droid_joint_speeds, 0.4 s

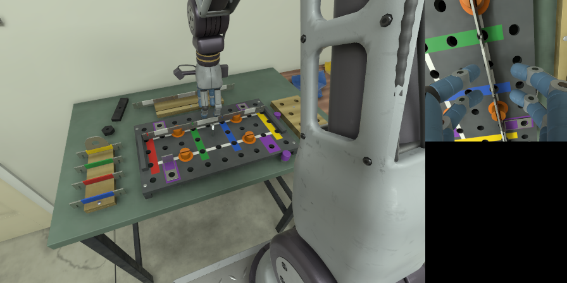R joints 0 20 115 0 45 9, 776 2 73, 1 0 -100, 99 -16 1, 36, tips 18 -26 146, 18 26 146, -18 25 146, -18 -25 146. Torso joints 373. Camera 300 163 461, 64 -23 -73, -34 -94 0

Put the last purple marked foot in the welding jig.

[0.13, 0.14, -0.24, 0.01, 0.05, 1.16, 0.67, 0.000, 0.000, 0.000, 0.000, 0.000, 0.000, 0.000, 0.000, 0.000, 0.000, 0.000, 0.000, 0.000]
